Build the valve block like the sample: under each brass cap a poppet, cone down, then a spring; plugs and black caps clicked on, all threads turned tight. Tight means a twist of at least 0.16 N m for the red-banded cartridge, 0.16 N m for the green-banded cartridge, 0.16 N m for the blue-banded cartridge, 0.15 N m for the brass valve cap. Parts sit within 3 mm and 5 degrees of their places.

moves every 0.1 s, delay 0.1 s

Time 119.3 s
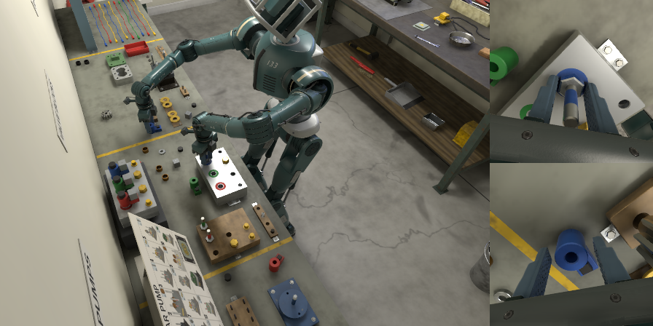C548 R387784556500600500503500600052e432718615 L457774496499600500554501584028e506685450

hold
L500500500500504500500
L500501500500523500500
L499501500500543500500e499501501
L499501500500552500500
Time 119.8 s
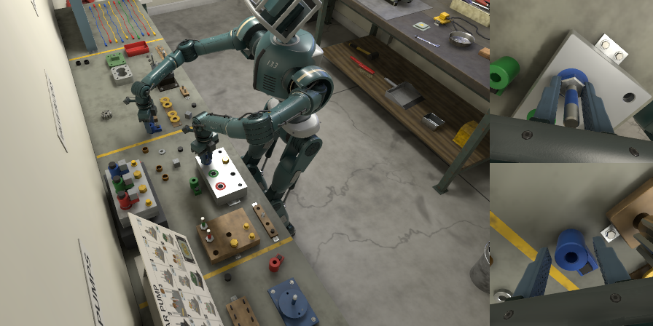C548 R387784556500600500503500600052e432718615 L457774496499600500572501569026e507686450

L499501500500554500500
L499501501500554500500e499503500
L499501501500554500500
L499501501500555500500e499501501
L500501501499555500500
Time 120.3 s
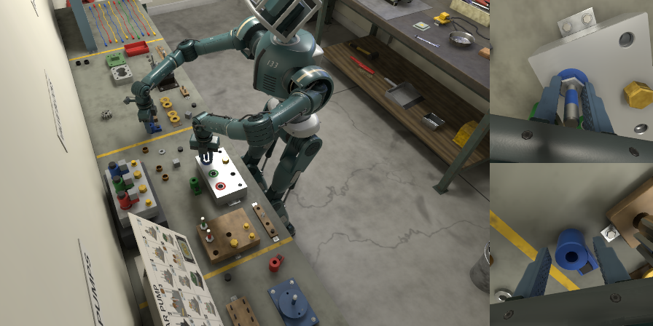C548 R387784556500600500503500600052e432718615 L457774496499600500597501475026e507687449

L500501501499554500500
L500501500500554499500e499500501
L500501500500554499500
L500501500500554499500
L500501500500554499500e499503500
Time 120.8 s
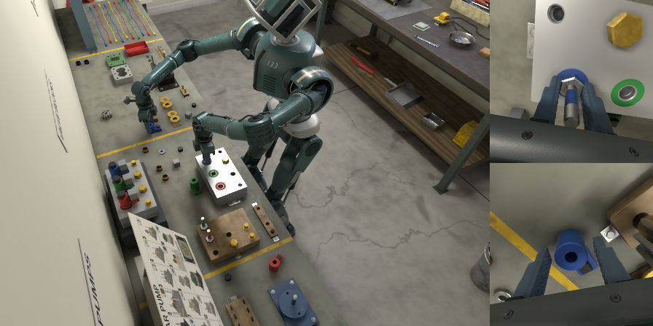C548 R387784556500600500503500600052e432718615 L457774496499600500529500404026e507687449

L500501500499551499500
L500501500499533500500
L500501500500514500500
hold
hold
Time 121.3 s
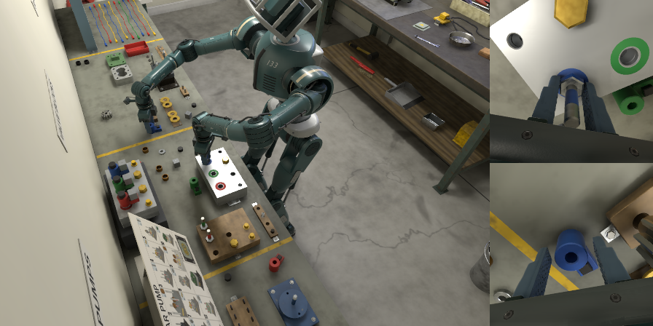C548 R387784556500600500503500600052e432718615 L456774496499600500473499404028e507688449

R500500500500500500460 L500501500500503500510
R500500500500500500460
R500500500500500500460
R500500500500500500460
R500500500500500500465
hold
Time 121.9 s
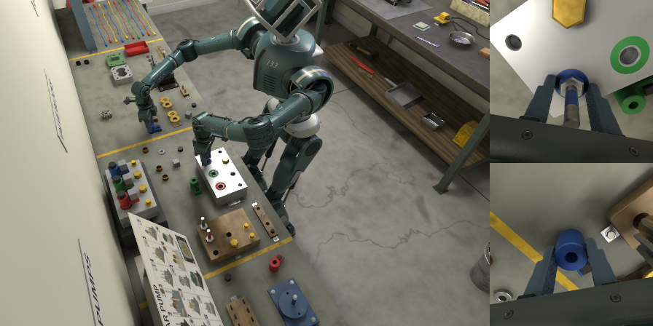C548 R387784556500600500503500600035e432718615 L456774496499600500471499404038e507689449

R500497500 L500497500
R500483500 L500483500
R500466500 L500467500e506480499
R500450500 L500453500e509473499
R503445498 L501447499500496500500e511473499
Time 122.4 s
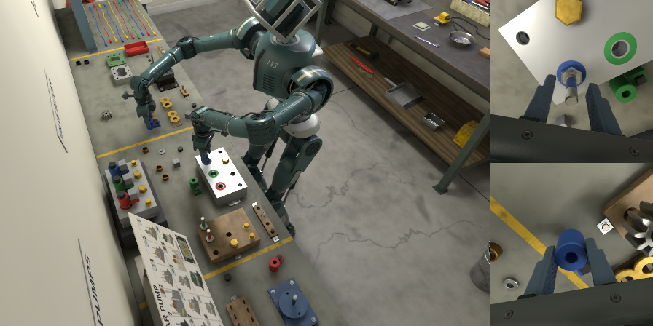C548 R388774556500600500503500600035e431715616 L457764496499600500470499405038e508684448

R516453486500498500500 L506462494500477499500e513481496
R530468474500497500500 L512482486500456499500e517488492
R539479465501497500500 L521496474500446500500e527493485
R543484462501497500500 L529502465500446500500e538496479
R545487462 L535506458500449500500e547501476
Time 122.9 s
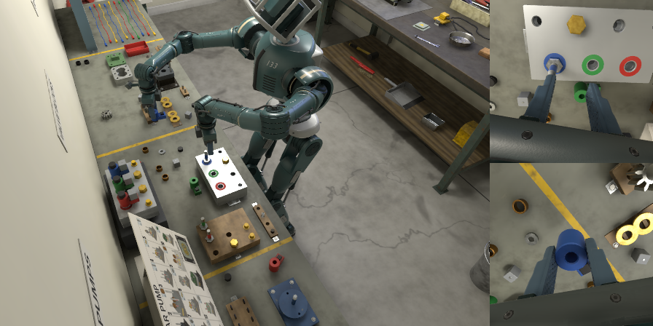C548 R401755544500600500499500600035e429707614 L463751488499600499534500406038e518675444

R545489463500498500500 L538509455500452500500e552506477
R545491462 L539511455500455499500e554511480
R545492462500498499500 L539513455500458499500e557522482
R544493462 L539514455500461499500e559527486
R545494461500498500500 L539514454500462499500e557528493
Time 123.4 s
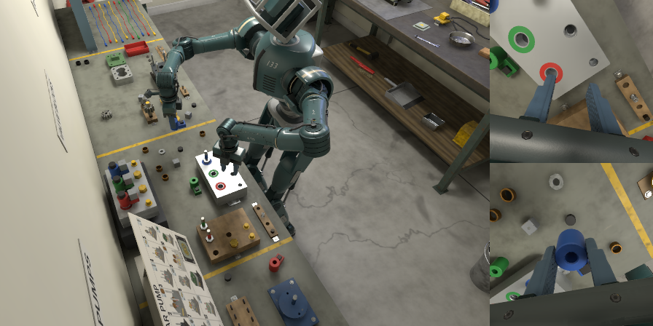C548 R426750523500600501495499600035e430706599 L484756463499600500594501466038e547680433

R545496462 L538515454499462499500e554527499
R545497462499498500500 L538516455499461499500e550523504
R544499462499498500500 L538517455500460500500e547519508
R542502465500498500500 L537518456500458500500e542518510
R532507473500497500500 L537520456500455499500
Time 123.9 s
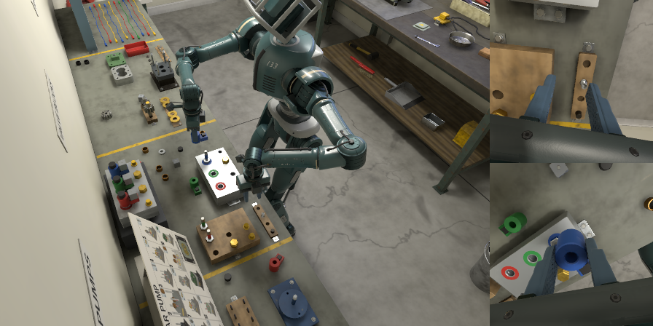C548 R450748502500600500492500600035e437705577 L505765438499600500592501539038e577694433

R520510483 L535521458499451499500
R509507492 L529520465499448499500
R503502498500499500500 L522519474499449499500
L513518485499460499500
L505515494500474499500
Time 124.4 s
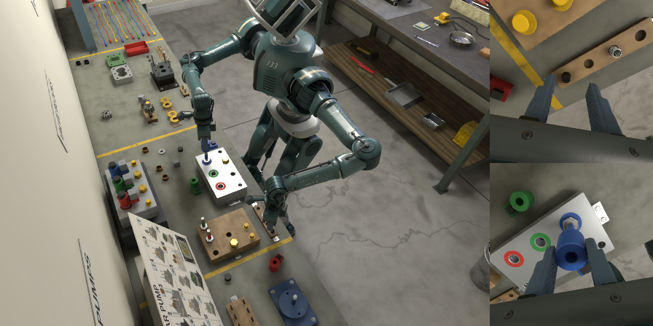C548 R458751496499600501489499599035e442706568 L521776419500600500524500597038e591700438

L501508498500487500500
hold
hold
hold
R499503499499500499500 L499506500500500500488
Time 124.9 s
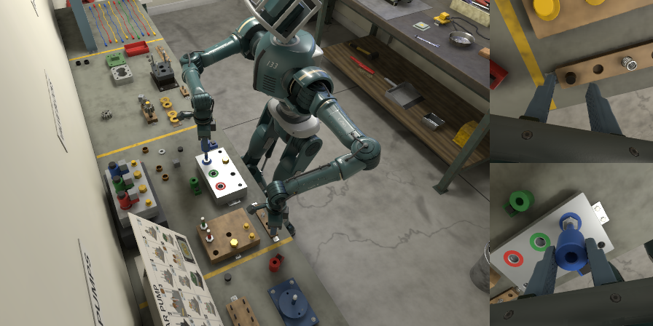C548 R458751496499600501489499599035e442706568 L522779418500600500507500600038e591700438

R499507499 L498511499
R499508500500501499500 L499513499500500499500
R500508500 L500512500
R500513500 L501507500
R500518500 L500502500
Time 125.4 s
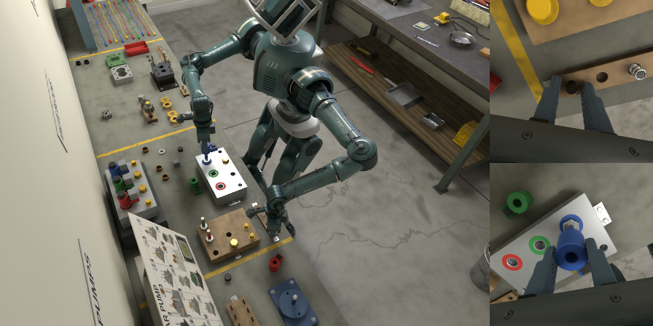C548 R458755496501600500490500599035e442708568 L521785418501600500507500600026e588700437

R500521500
R500521500
R500517500
R500512500
R500506500
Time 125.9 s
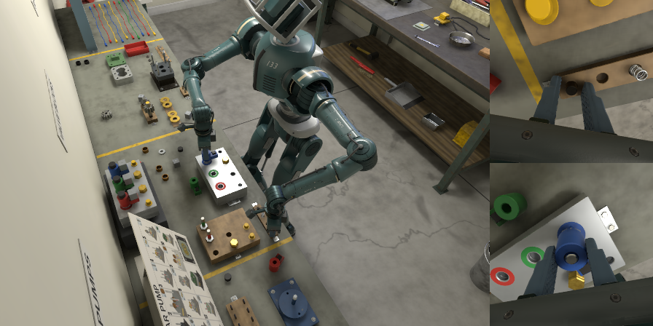C548 R458766496501600500489500599035e443713569 L521785418501600500507500600026e587700436

hold
hold
R500500500500500500510 L500500500500500500474
hold
hold
hold
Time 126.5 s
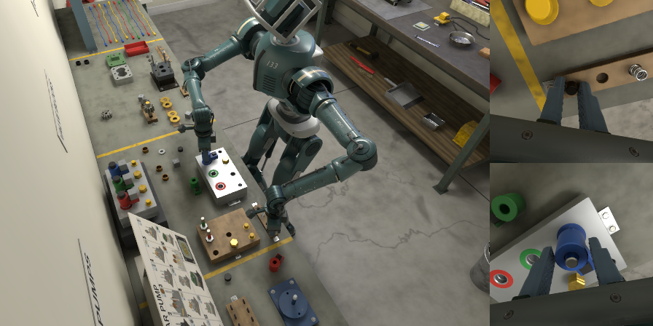C548 R458767496501600500489500599045e443714569 L521785418500600500507500600013e587700436

hold
hold
R500491500 L500496500
R500475500 L500488500
R498470511500498500500 L500480500
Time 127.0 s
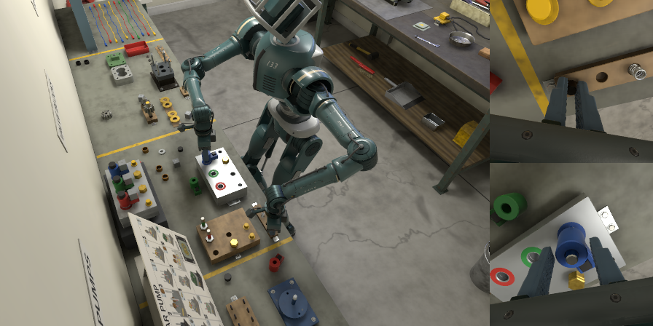C548 R458764496501600500489500599045e443713569 L521783418501600500507500600011e588700437

R493479532500494500500 L500474500
R488491549500492500500e478503545 L494472509500497500500
R486499555500494500500 L485473524500490500500
R486505557500495500500 L478478537500487500500
R487507557500496500500 L474484543500488500500
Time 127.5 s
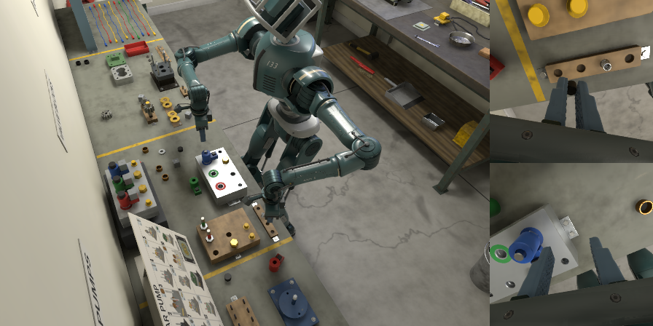C548 R453757517500600499480501598045e434711586 L517770425500600500497500600011e590700438

R487509557501496500500 L472489546500490500500
R486509557501496500500 L472492546500492500500
R486510557501496499500 L472494546500492500500
R487511557501497499500 L471496547500492500500
R487512556500497500500 L471498547500492501500
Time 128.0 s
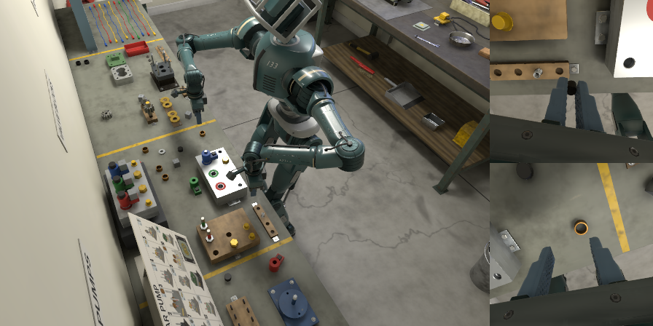C548 R446761548501600499472501596045e431713618 L502764450500600499480501598011e576695432

R487512556500496500500 L472499546501491501500
R488512556501496500500 L473502545501490500500
R487513555501496500500 L473505544500489500500e445493503
R487515555501496500500 L478510536500489501500
R487516555500496500500 L486516521500491501500
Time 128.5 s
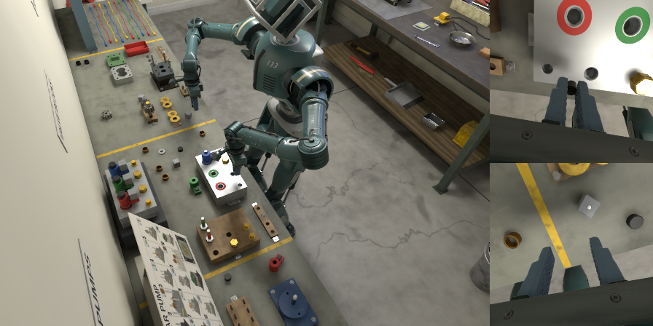C548 R438768579500600499465501594045e441710651 L487766475499600500463500593011e547691431

R489519552500495500500 L494515509500494501500
R489523548501493500500 L499507502500497501500
R492524535501494500500
R497522516 L500500500
R499516504
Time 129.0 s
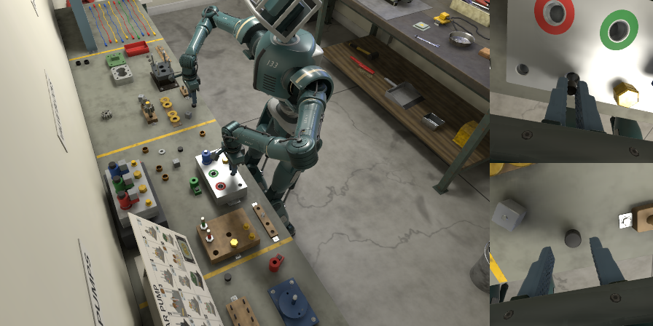C548 R433780602500600500456500590045e457705670 L484770479498600500456500590011e540693432

hold
R500501499
hold
hold
L500501499500500499500
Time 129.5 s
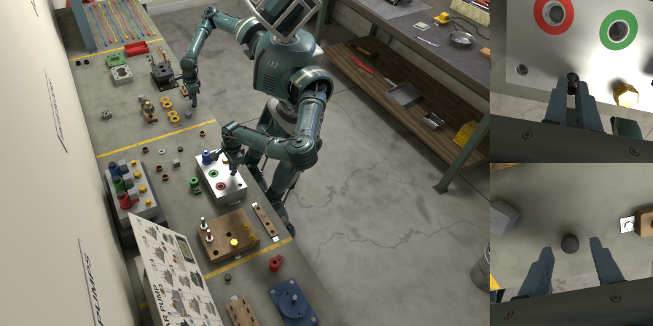C548 R433783602500600500456500590045e457706670 L484770479498600500456500590011e539693432

L499503499
L499508499
L500511500
L500508500
L500503500
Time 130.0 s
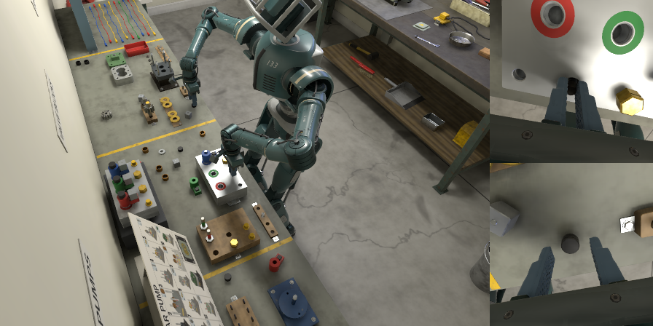C548 R433783602500600500457500590045e457706670 L484774479499600500456500590011e538694432

hold
hold
R500500500500499500495 L500500500500500500515
hold
hold
hold
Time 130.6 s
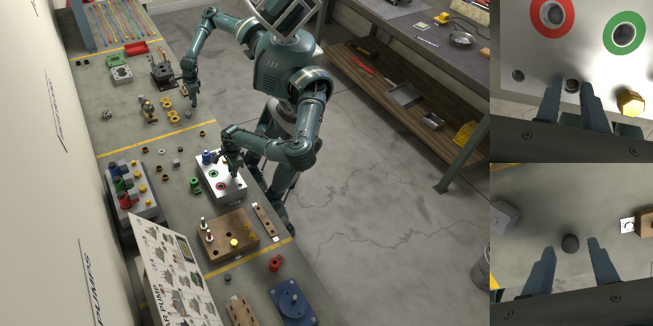C548 R433783602500600500456500590040e457706670 L484774479499600500456500590026e538695432

L500499500
R501504500 L500494500
R502508500 L502489497
R502513500 L512484483
R500515500 L523483466
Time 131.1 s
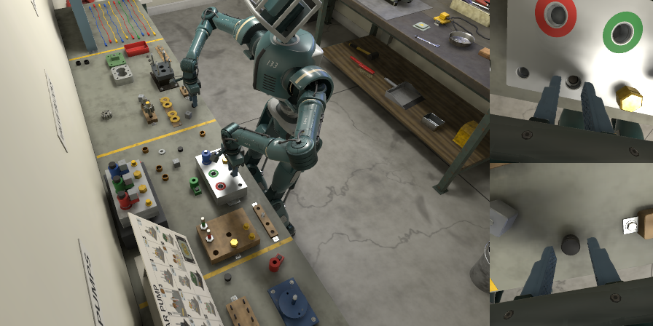C548 R434785602500600500456500590040e457707670 L485771478499600500456500590026e539694432

R501509499 L530490456501500499500
R500503499 L532499453
L533505451
L533508451500500500500
L532513453
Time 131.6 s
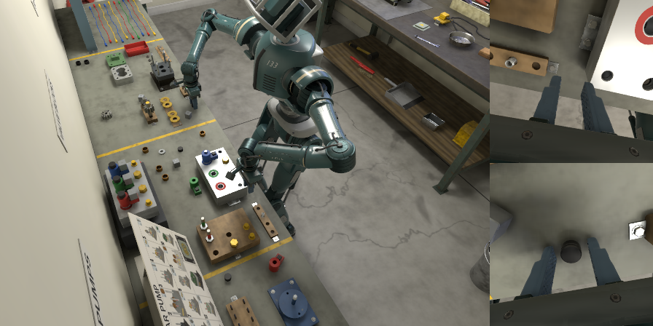C548 R434789602500600500456500590040e456708669 L501769453500600500456500590026e569695431

L529517457
L521519469
L513519482
R500500500 L506512492
L501504498
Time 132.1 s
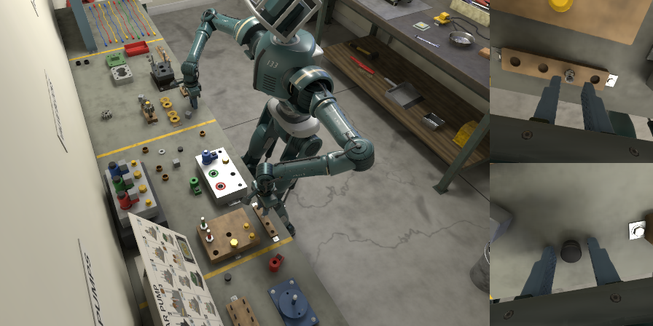C548 R434789602500600500456500590040e456708669 L513778436500600500456500590026e585698435

hold
hold
L499504500
L499508500500500499500
L500512500
L500514500
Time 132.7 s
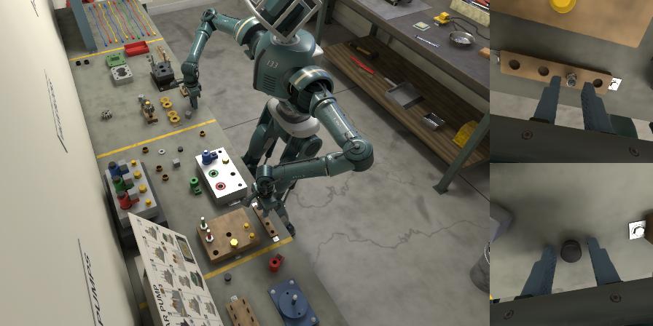C548 R434789602500600500456500590040e456708669 L513780435501600500456500590026e583699435

L500509500
hold
L500500500
hold
L500500500500500500474
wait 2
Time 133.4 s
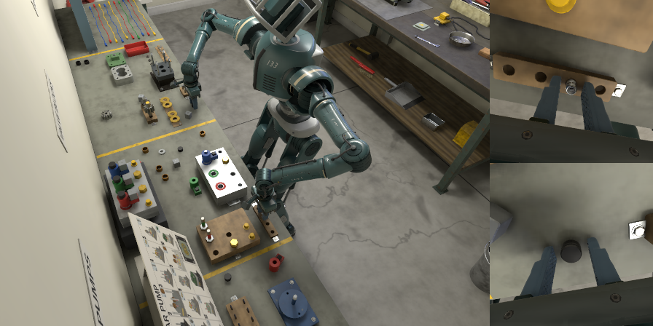C548 R434789602500600500456500590040e456708669 L513784435501600500456500590026e582699434

hold
hold
hold
L500499500
L500492500
L500484500
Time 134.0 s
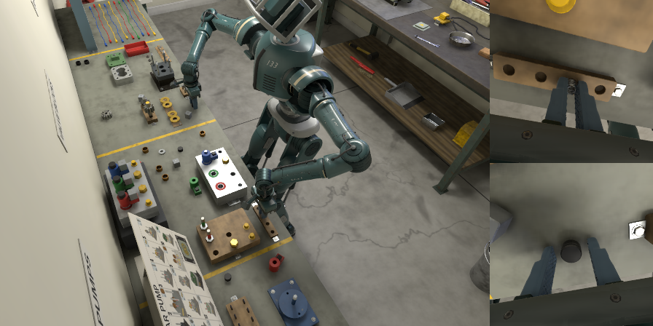C548 R434789602500600500456500590040e456708669 L513784435501600500456500590011e582699434

L500477500
L498473503
L489471517
L478472532500500501500
Re500500501 L471478542e469491490
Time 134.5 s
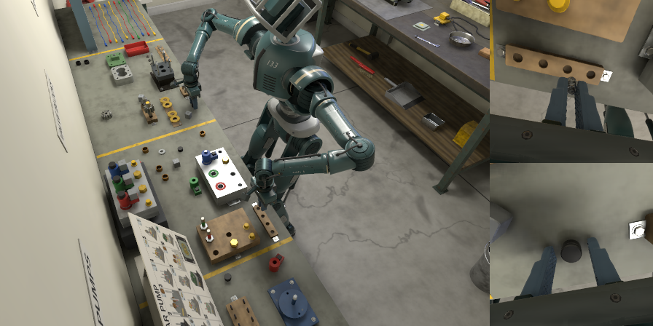C548 R434788602500600500456500590040e456708669 L511771438500600500456500590011e584698435

L468485547e458488489
L467491548e449487491
L467496549500500500500e442488495
L467500549e440490499
L470505546500500501500e444495503
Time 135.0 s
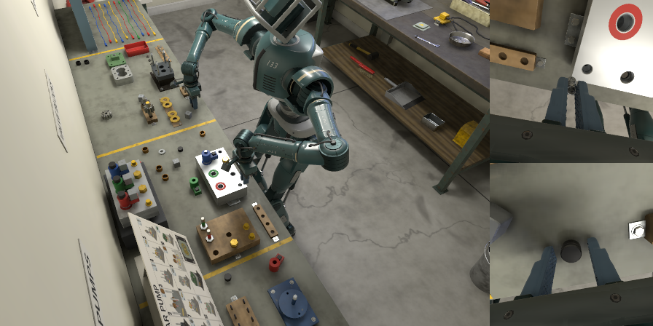C548 R434789602500600500456500590040e456708669 L494763464500600499456500590011e560692430

L478513533e459501504
L488518518e475506504
L495512507500499501500e489504502
R500499500 L498504502
hold
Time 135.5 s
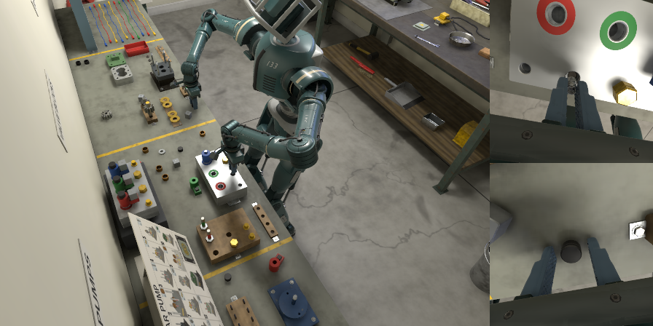C548 R434789602500600500456500590040e456708669 L484769479499600500455500589011e539692432

hold
hold
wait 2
L500499499
hold
hold
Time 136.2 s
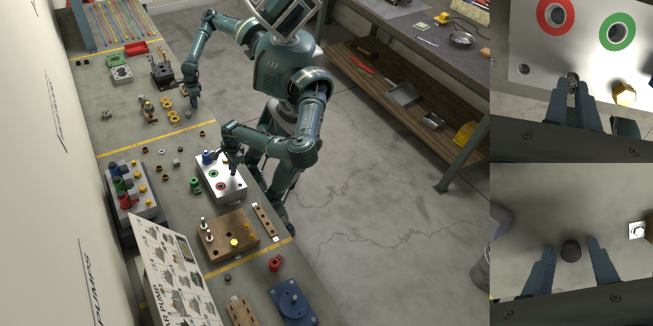C548 R434788602500600500456500590040e456708669 L484769479498600500455500589011e539692432

hold
L500503500
L500507500
L500509500
L500509500
L500507500
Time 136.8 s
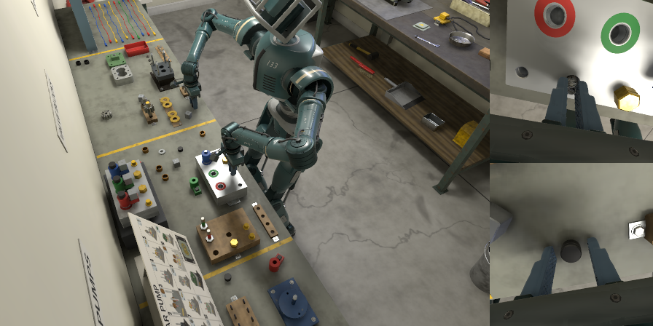C548 R434788602500600500456500590040e456708669 L484772479499600499455500589011e539693432

L500506500
hold
hold
hold
R500500500501500500460 L500501499500500500531
hold
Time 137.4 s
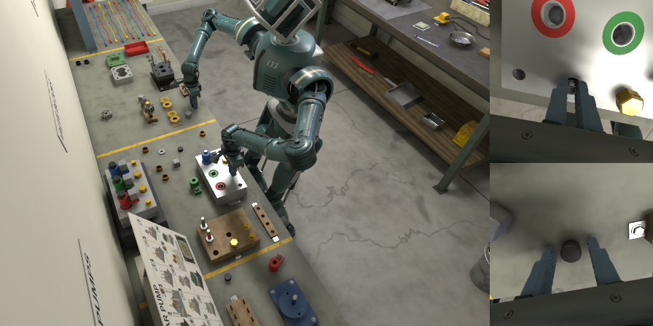C548 R434788602500600500456500590040e456708669 L484774479499600500455500589011e538694432

hold
hold
hold
hold
R500497500 L500497500
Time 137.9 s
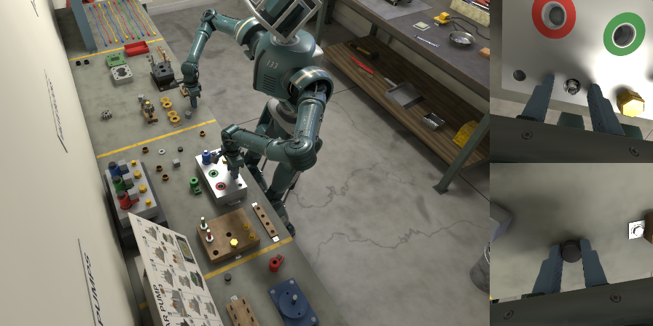C548 R434788602500600501456499590023e456708669 L484774479499600500455500589042e539694432

R500483500 L500483501
R500467500 L499469497500499500500
R501453500 L494467479500493500500
R501446496 L489472460500488500500
R505455477 L486480448501487500500e518494498
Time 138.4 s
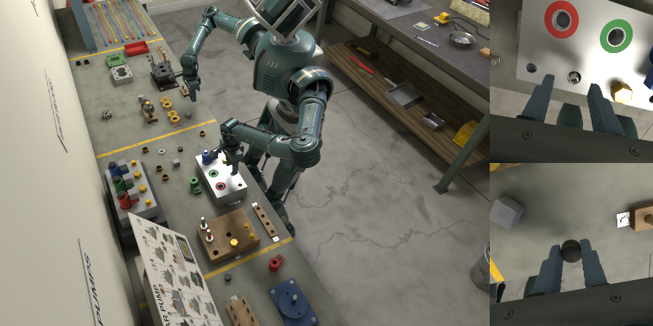C548 R434775602500600500456500590023e458705671 L483763475499600499451500587042e543691432

R509470458 L484487443501489499500e511495499
R511481446e460509458 L483492440500491499500
R512486441499501500500 L483495440499492500500
R514488440 L484497440499492501500
R514490440 L484500440500491500500
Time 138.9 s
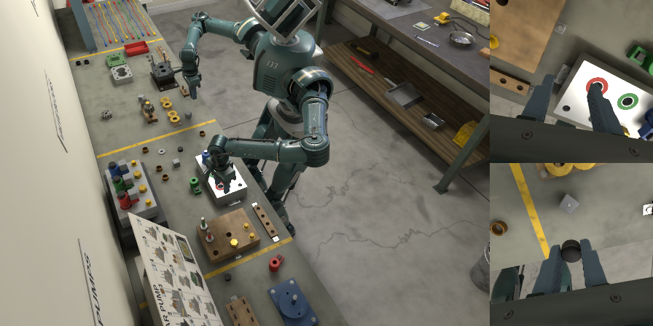C548 R438759580500600501456499590023e443707654 L474756444499600500435500576042e548689431

R513492440 L484504440500491500500
R513493440 L484510442499490500500e476503504
R514494440 L486520449499488500500
R514495440 L488529459499487500500
R513496440 L493531477499492500500
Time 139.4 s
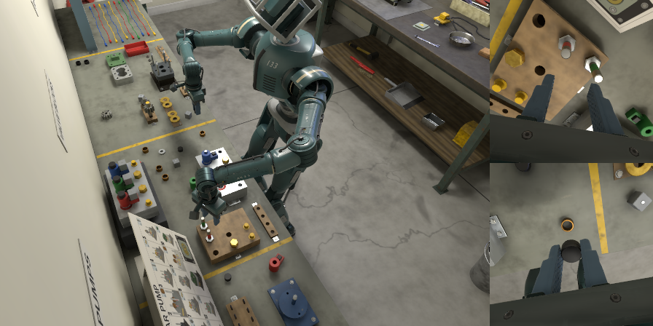C548 R446755548500600501457499590023e430709620 L466760413500600501421499562042e538692433

R513496440 L497526493
R514497441 L499519500
R514498441 L500513501
R513501441 L499507500
R513505444
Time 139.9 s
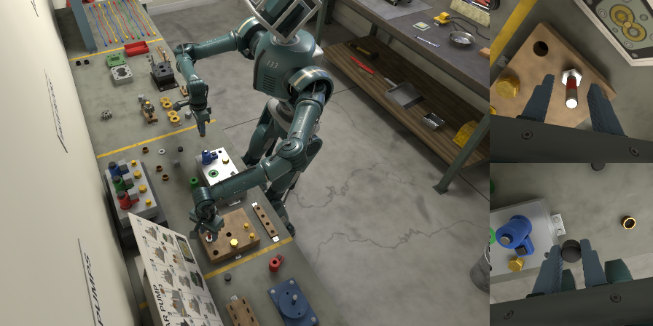C548 R453753515500600501457499590023e433708586 L465772407500600500417500556042e532698434

R509511459
R505514475
R501510489 L500500501
R500504497
hold
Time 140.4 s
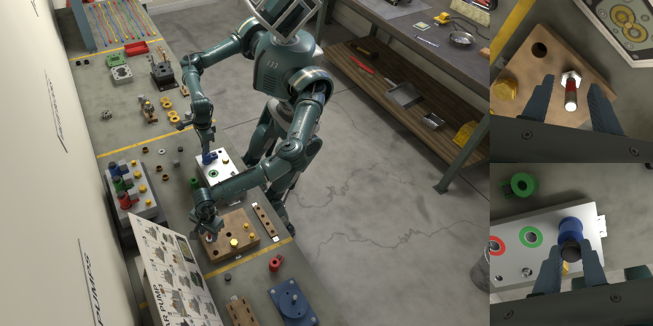C548 R458757496500600500457500590023e442708568 L464773407500600500417500556042e532699434

hold
L501505500
R500502500 L501510500
R500505500 L501514500500501500500
R500507500 L500515500
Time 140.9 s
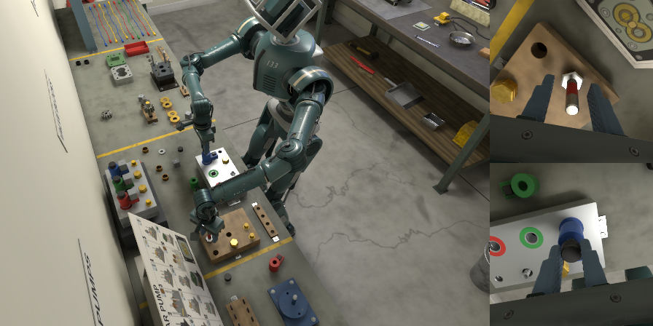C548 R458758496500600500457500590023e442708569 L465775407500600500417500556042e532700434

R500508501 L500510500
R500510500
R500511500
R500513500
R500513500500500499500
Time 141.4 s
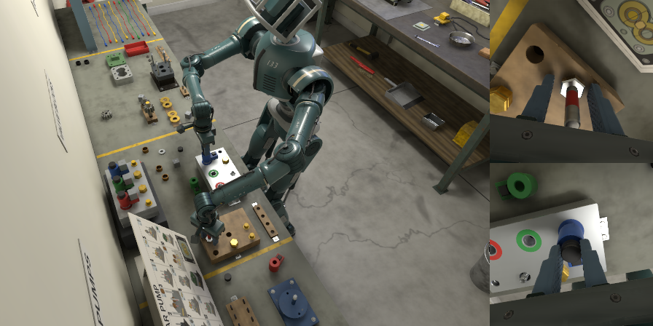C548 R458761496500600500456500590023e442710569 L465779407500600500418500557042e531702435

R500511500
R500505500
R500498500
R500497500
R500496500
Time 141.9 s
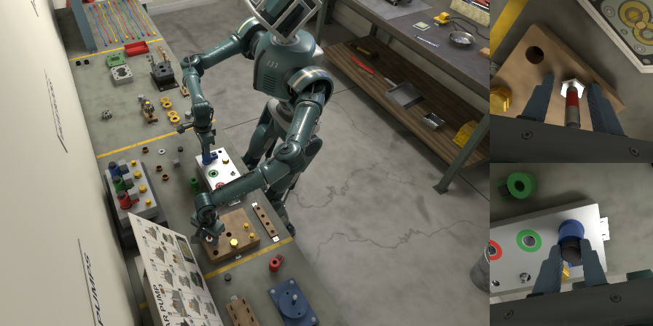C548 R458761496500600500457500590023e442710569 L465779407500600500418500557042e531702435

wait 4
L500500501
hold
hold
hold
R500496500500499500519 L500500501500500500460
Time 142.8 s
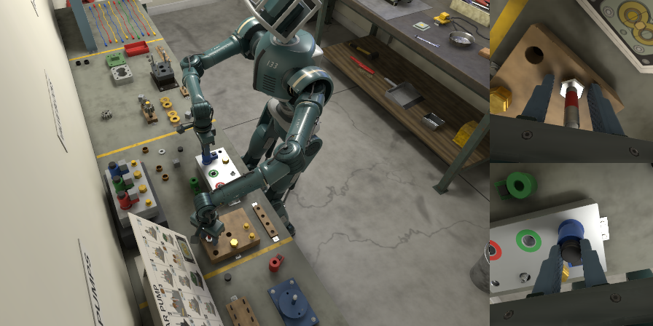C548 R458761496501600500457500590023e442710569 L465779407500600500418500557042e531702435

L500500501500500500460
L501500500500500500461
hold
L500501500
hold
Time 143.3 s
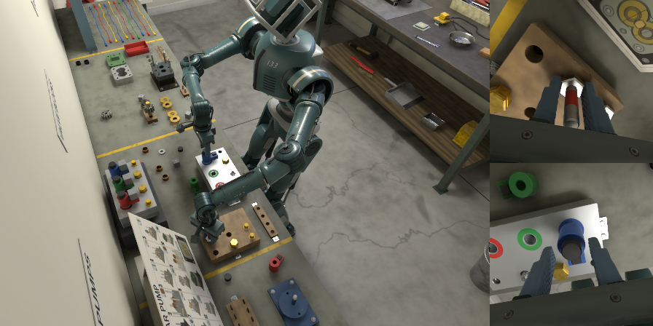C548 R458760496500600500456500590042e442709569 L465779407500600500418500557026e531702435

R500492500 L500492500
R500476500e500496500 L500476500e503486498
R494465508500503500500e494484506 L499458500e506478498
R484464522500508500500 L500445500e508475498
R472470535500510500500e480478533 L501449510500492500500
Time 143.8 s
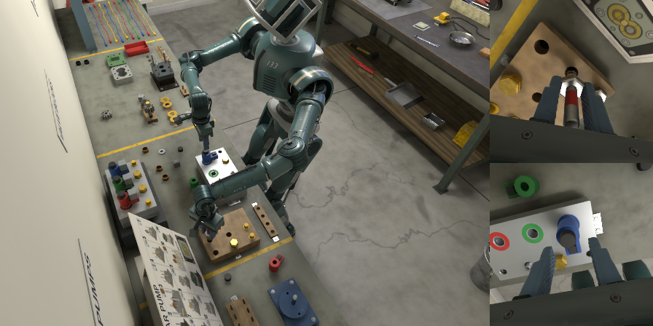C548 R456749498500600500459500591042e441706569 L465767407500600500418500557026e533696434

R466480543500509500500e478481545 L503465528500477500500
R464488546500508500500 L505482542500470499500
R463492547500507500500 L507493549500473499500
R462495548500506500500 L507498553500477500500e511491498
R462499549501505500500 L507503554500480500500
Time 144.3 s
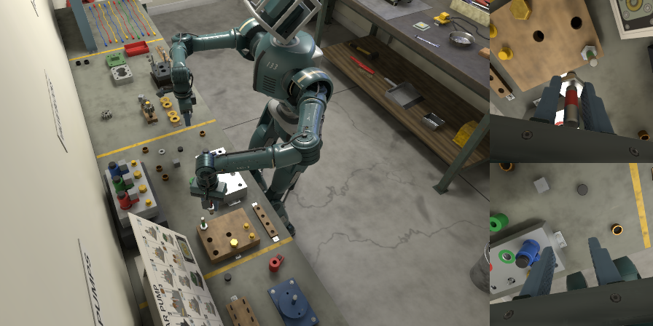C548 R437740522500600499474501597042e431698593 L467753426500600499402500519026e541689432

R462501548501505500500 L506506554500480500500
R462503548501505500500 L507509553500480500500
R462504548500505500500 L506511551500478500500
R462505548500505500500 L506514549500476500500
R462506548501505500500 L505517539500477500500
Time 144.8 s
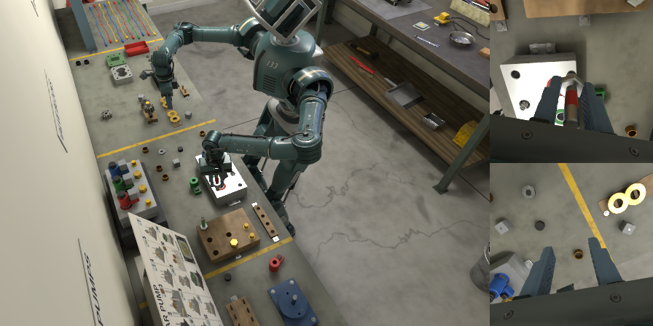C548 R416742549500600499483501599042e429699619 L471758455499600499402499480026e542687432

R463508547501504500500 L503519523500480501500e491501502
R463510547500504500500 L502515510501486501500e495503501
R463511547500505500500 L501506503501493500500e499502500
R463513547500505500500
R464515546500505500500
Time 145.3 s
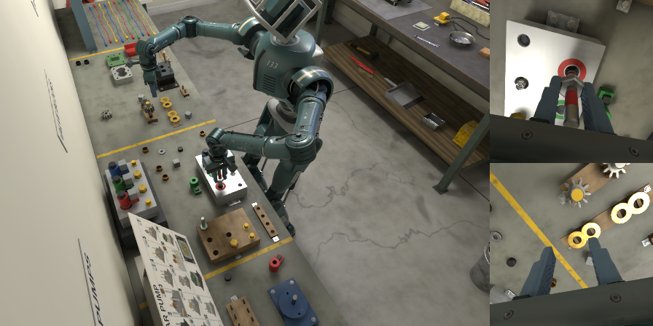C548 R395747574501600500492500600042e433701637 L472765464499600500410499455026e538689433

R464517546500506500500
R465519545501506501500
R466523544501506501500
R467528542500506500500
R469534538500506500500
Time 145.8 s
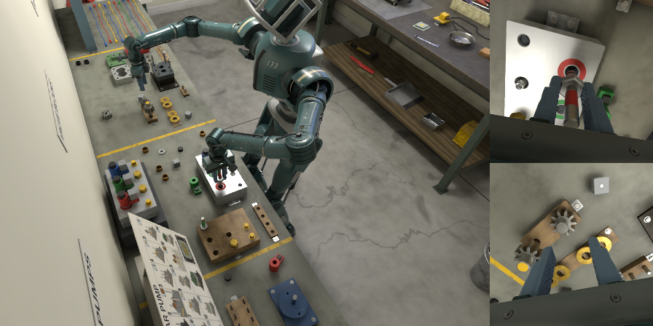C548 R375758599501600500503500600042e436703643 L472765464499600500410499456026e538689433

R473540533500507501500
R481540524501507501500
R490535512501506501500
R496524503500504501500
R499511500
